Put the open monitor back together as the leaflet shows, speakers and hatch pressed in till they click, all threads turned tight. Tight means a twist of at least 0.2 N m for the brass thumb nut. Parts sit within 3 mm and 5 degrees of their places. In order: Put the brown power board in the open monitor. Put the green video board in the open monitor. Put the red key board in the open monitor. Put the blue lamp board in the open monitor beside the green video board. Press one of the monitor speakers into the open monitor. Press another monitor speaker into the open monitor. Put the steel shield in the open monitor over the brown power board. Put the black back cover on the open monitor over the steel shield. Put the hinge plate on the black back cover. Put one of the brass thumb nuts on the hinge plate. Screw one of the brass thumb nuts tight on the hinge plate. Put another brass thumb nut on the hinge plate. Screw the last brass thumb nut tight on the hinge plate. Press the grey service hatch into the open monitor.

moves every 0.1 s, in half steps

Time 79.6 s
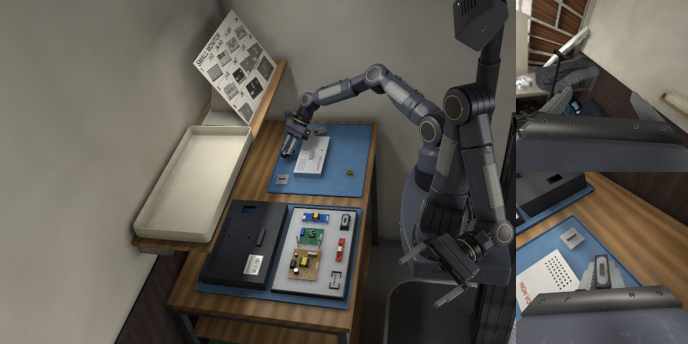C540 R473827662445571455437500578024e572754661 L550746426412507452453465581110e596680500

hold
hold
hold
R507484488e513490505
R512472474500498500500
R525466452500494500500
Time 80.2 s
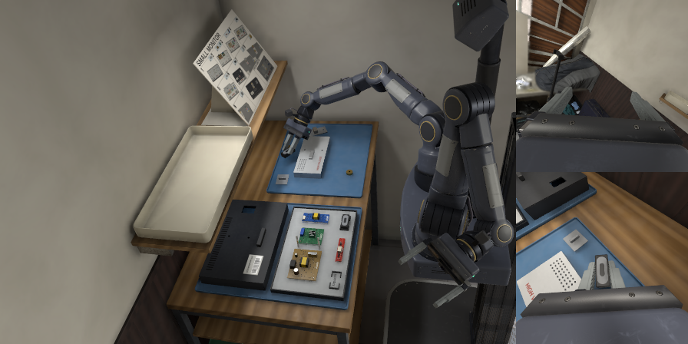C540 R474825660445571455437500577024e574751662 L550746426412507452453465581110e596680500

R533470429500492500500
R542476411500490500500
R545480402500488500500
R548486396500488500500
R549488392500488500500e527462497
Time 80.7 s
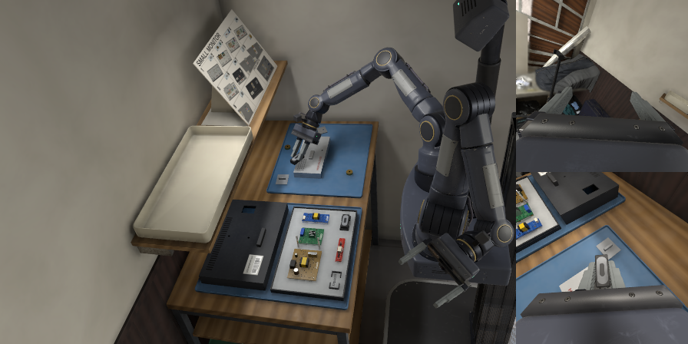C540 R484819638449571451430500572024e582738662 L550746426413507452453465581110e596680500

R547492392500488500500
R544494393500488500500
R543496392498488499500
R541496390498488499500
R539498391500486500500
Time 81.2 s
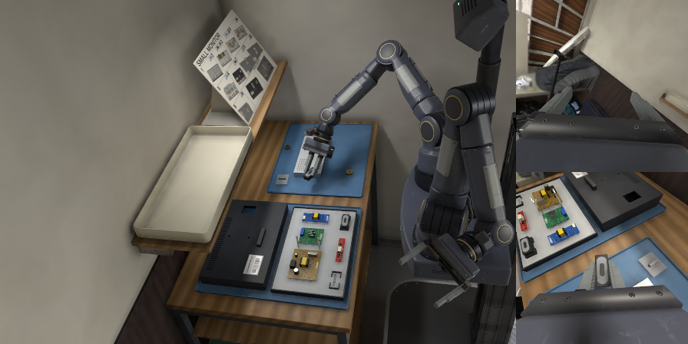C540 R496818610455571446423500564024e583730659 L550746426413507452453465581110e596680500

R535498389500486500500
R533500390500488500500
R530500387500488500500
R527502388500488500500
R523502387500486500500
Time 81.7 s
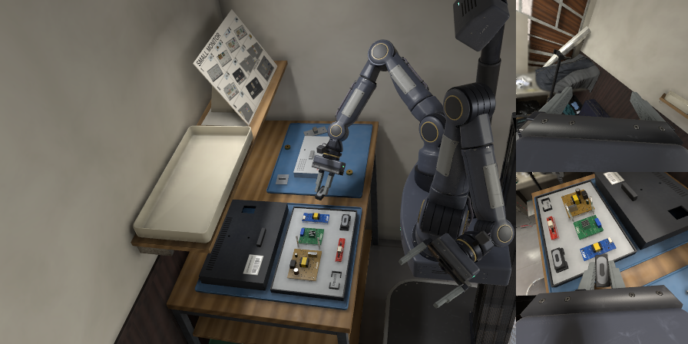C540 R504819582461571441416500555024e573726653 L550746426413507452453465581110e596680500

R519504386500486500500
R516504384500488500500
R512506383500488500500
R509506384500488500500
R505506389500488500500
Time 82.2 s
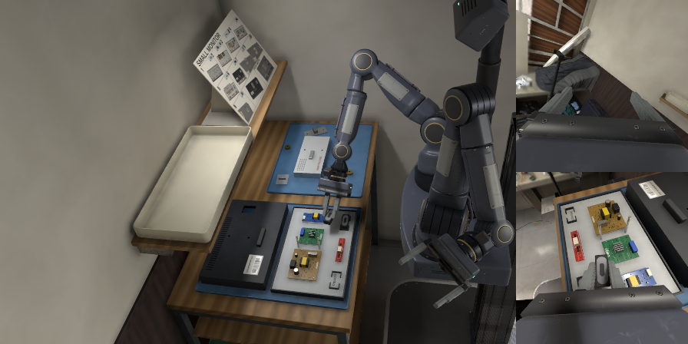C540 R507820552468571437411500545024e554724637 L550746425413507452453465581110e596680500

R504506388500488500500
R500508385500486500500
R498508386500486500500
R495508387499488502500
R496510392499488502500
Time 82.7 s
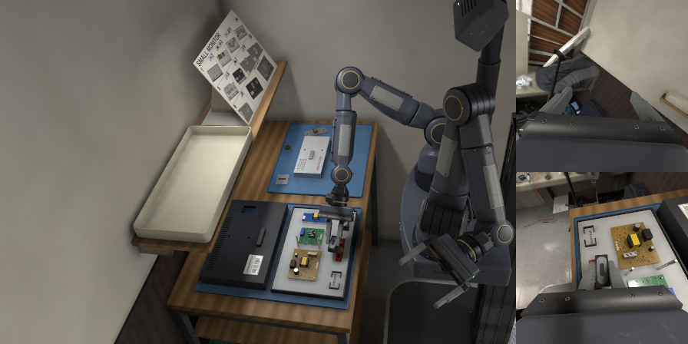C540 R507823523476571434406500535024e538725614 L550746425413507452453465581110e596680500

R496512398500488500500
R495510411500490500500
R496510432500492500500
R497510452
R499508468500496500500
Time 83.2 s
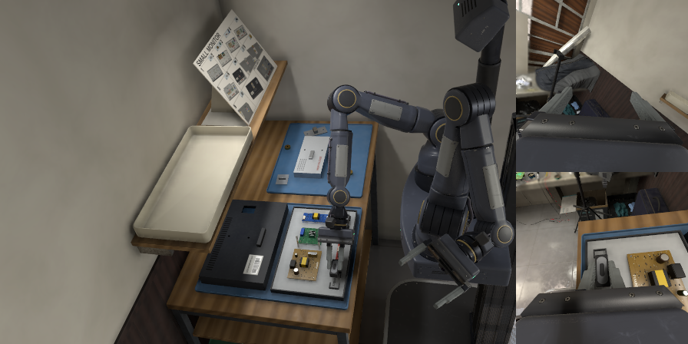C540 R505826502481571432404500527024e531729595 L550747425413507452453465581110e596680500

R501506481
hold
hold
hold
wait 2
R501498503
